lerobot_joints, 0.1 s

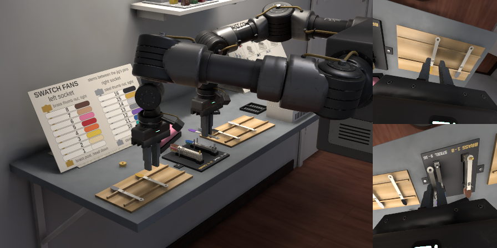R joints 94 0 -109 67 -74 11 161, 585 -43 71, 0 0 -100, 5 100 0, 9. L joints 99 26 -116 86 -69 9 148, 579 242 72, 0 0 -100, 4 100 0, 21. Torso joints 689. Base. Camera -304 1290 743, 55 -75 -37, -81 -59 0
{"right_j1.pos": 94.1, "right_j2.pos": -0.5, "right_j3.pos": -108.9, "right_j4.pos": 66.7, "right_j5.pos": -74.2, "right_j6.pos": 11.2, "right_j7.pos": 160.8, "right_grip.pos": 8, "left_j1.pos": 98.7, "left_j2.pos": 25.9, "left_j3.pos": -115.7, "left_j4.pos": 85.8, "left_j5.pos": -68.7, "left_j6.pos": 9.4, "left_j7.pos": 147.6, "left_grip.pos": 19, "t1.pos": 689.5, "forward.pos": 0.0, "left.pos": 0.0, "turn_left.pos": 0.0}

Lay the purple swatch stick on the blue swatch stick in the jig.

{"right_j1.pos": 94.2, "right_j2.pos": -0.4, "right_j3.pos": -108.9, "right_j4.pos": 66.6, "right_j5.pos": -74.2, "right_j6.pos": 11.2, "right_j7.pos": 160.7, "right_grip.pos": 0, "left_j1.pos": 99.1, "left_j2.pos": 31.7, "left_j3.pos": -118.6, "left_j4.pos": 85.3, "left_j5.pos": -67.1, "left_j6.pos": 9.6, "left_j7.pos": 141.2, "left_grip.pos": 19, "t1.pos": 688.8, "forward.pos": -0.1, "left.pos": 0.0, "turn_left.pos": 0.0}
